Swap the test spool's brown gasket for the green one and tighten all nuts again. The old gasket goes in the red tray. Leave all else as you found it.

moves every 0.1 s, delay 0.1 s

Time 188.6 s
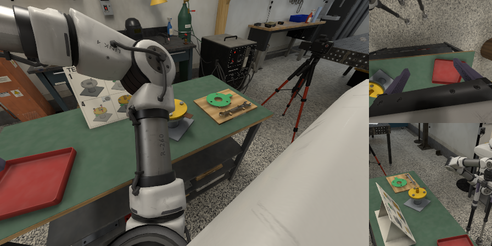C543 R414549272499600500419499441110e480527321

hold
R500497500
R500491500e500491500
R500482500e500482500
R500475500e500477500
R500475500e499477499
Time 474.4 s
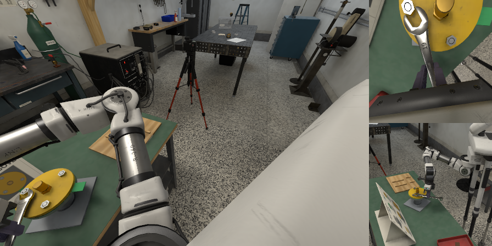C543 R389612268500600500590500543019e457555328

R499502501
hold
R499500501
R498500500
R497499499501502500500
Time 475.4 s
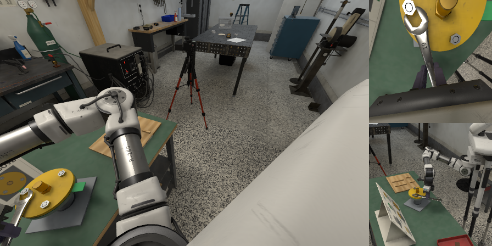C543 R386613267500600501594499535019e454554327

R494499498499505501500
R494499498499505500500
R494500498500505500500
R494500498500505500500
R494499498500505500500
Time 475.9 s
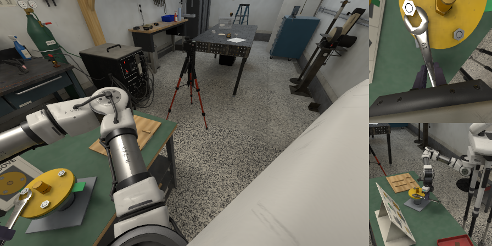C543 R382613266500600500597500523019e451554325

R494499500500504500500
R495500502500502501500
R496500504
R497499505
R498499506
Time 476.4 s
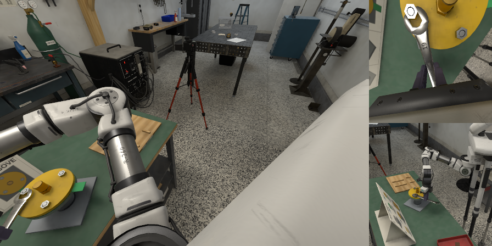C543 R380613268500600500598500520019e451554325

R498499506
R498500505
R498500503
R499500502
hold
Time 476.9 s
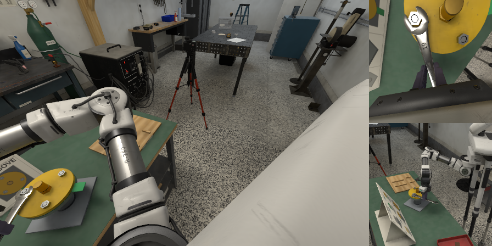C543 R380613270500600500598500520019e452554325

hold
hold
R496499499500504500500
R492499498500509500500
R490499498500512500500
R488499498500513500500
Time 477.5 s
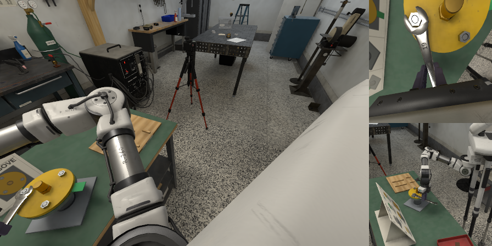C543 R377613269500600500600500509019e449553324

R487499499500514500500e491501496
R487499500500514500500
R488499500500513501500
R489499500500512501500
R490499501500510501500
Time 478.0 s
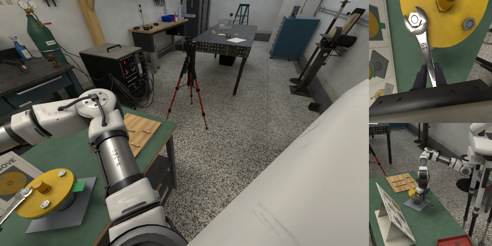C543 R372613269500600500599500489019e445553322

R492499501500508501500
R494499500500505501500
R496499500
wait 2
R500499500500499501500
R503499499500496501500
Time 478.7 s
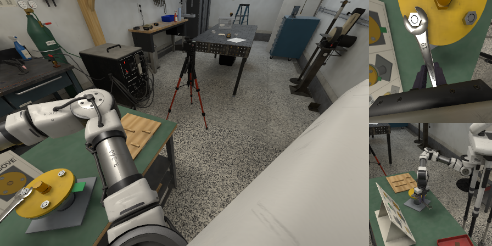C543 R370613270500600500599500483019e445553321

R503499498500495500500
R502499496500497500500
R501499494
R501500491
R501500490
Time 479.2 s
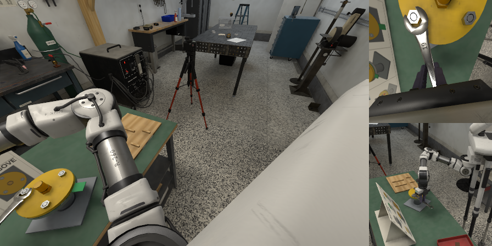C543 R371613268500600500599500487019e444552321

R501498490
R501489494
R501479499
R506470510500500500500
R513467520500501500500
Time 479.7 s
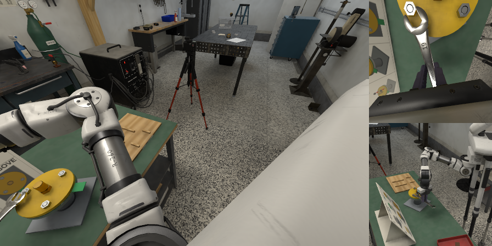C543 R372608265500600500599500488019e446549320

R522476533500502500500
R527489542500503500500e540501518
R530498546500503499500
R530500547500503499500
R531499547500503500500
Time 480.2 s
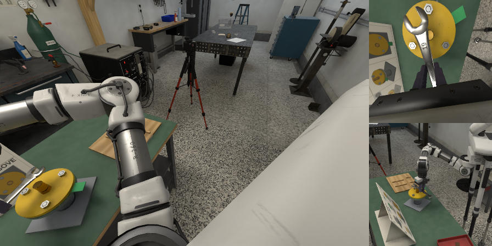C543 R385599285500600500599500483019e467548329

R531499547500503500500
R530500546501503500500
R530501546501503499500
R530504546500503499500e540512505
R530508546500503500500
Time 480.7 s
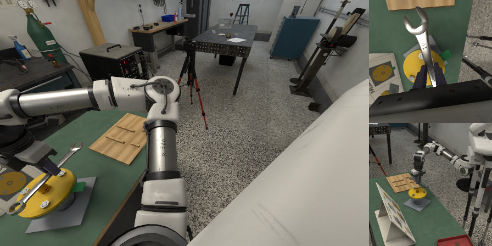C543 R402600312500600500597500478019e490552333

R529512546500503500500
R529514545500504500500
R528516544
R528518544501503500500
R528521543501503500500
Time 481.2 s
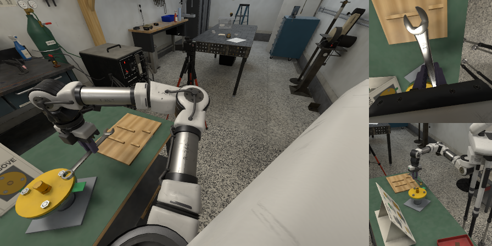C543 R416607334500600500596500473019e508559333

R527522542500503500500
R527524542500503500500
R527524542501503500500
R527524541501503500500
R526524541500503500500e512517498
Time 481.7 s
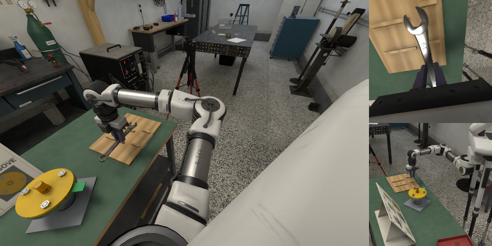C543 R430620356500600500595500468019e518566331

R524524539500502500500
R522523534500502500500
R514521522
R507520510501501500500
R501517502
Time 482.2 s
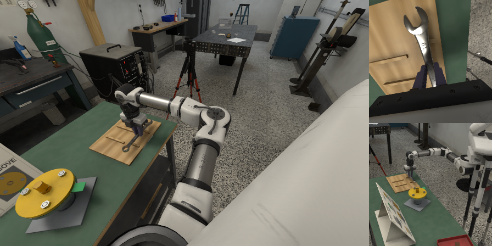C543 R441633373500600500593500464019e521574331

R500514500500500500531
R499508500500500500500
hold
hold
hold
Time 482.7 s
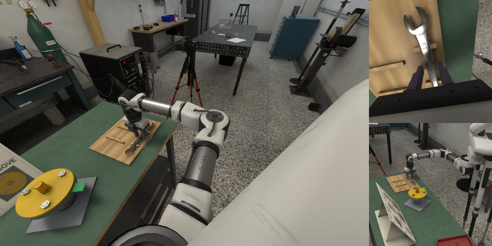C543 R441637373500600500593500464050e521576331

hold
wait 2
R500488500
R500474500
R500461500
R501454500
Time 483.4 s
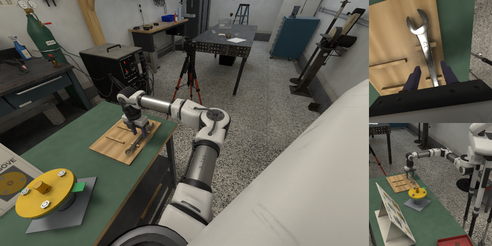C543 R441628373500600500593500464050e521571331

R500450500
R500451499
R500455499
R500460500
R500469500e495488499
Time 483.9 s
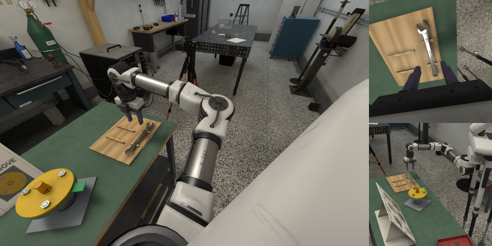C543 R441605373500600500593501464050e520558329

R500478500
R500489500
R500496500
hold
hold
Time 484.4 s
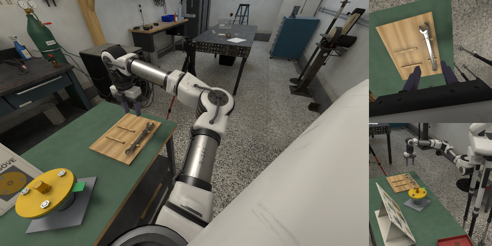C543 R441597373500600500593500464050e519556329

hold
hold
hold
hold
hold
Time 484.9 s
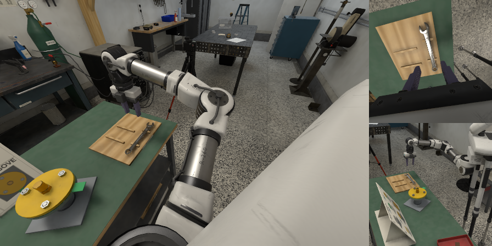C543 R441597373500600500593500464050e519556329

hold
hold
hold
hold
hold
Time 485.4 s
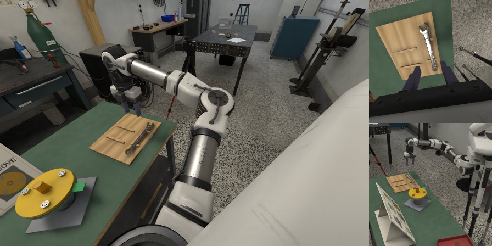C543 R441597373500600500593500464050e519556329

done
